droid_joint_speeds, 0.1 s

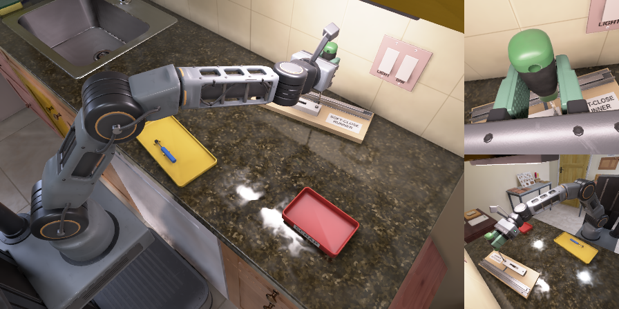R joints 29 33 72 81 29 90, 708 -252 192, 96 2 -29, 3 -100 1, 30. Torso joints 404. Base. Camera 90 -520 686, 42 42 -80, 67 -74 -3

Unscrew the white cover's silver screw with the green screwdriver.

[-0.64, -0.07, 0.10, 0.41, -2.36, 0.37, 1.00, 0.000, 0.000, 0.000, 0.00]
